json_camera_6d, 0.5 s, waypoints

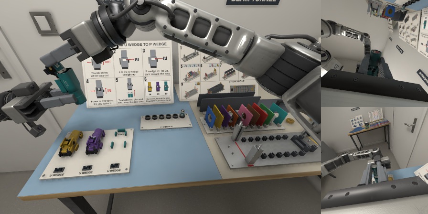R -221 -100 280, -92 37 16, -10 -58 81, 15. L -218 -31 341, 99 -16 0, -10 -59 80, 28. Base. Camera 396, 0 -80 -59
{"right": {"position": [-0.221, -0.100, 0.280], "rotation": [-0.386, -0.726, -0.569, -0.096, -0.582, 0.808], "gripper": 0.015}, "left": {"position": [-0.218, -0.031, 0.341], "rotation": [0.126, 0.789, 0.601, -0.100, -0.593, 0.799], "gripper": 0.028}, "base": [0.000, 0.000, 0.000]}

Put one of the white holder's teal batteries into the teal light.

{"right": {"position": [-0.211, -0.096, 0.283], "rotation": [-0.127, -0.797, -0.590, -0.096, -0.582, 0.807], "gripper": 0.000}, "left": {"position": [-0.217, -0.031, 0.341], "rotation": [0.124, 0.790, 0.601, -0.100, -0.593, 0.799], "gripper": 0.000}, "base": [0.000, 0.000, 0.000]}
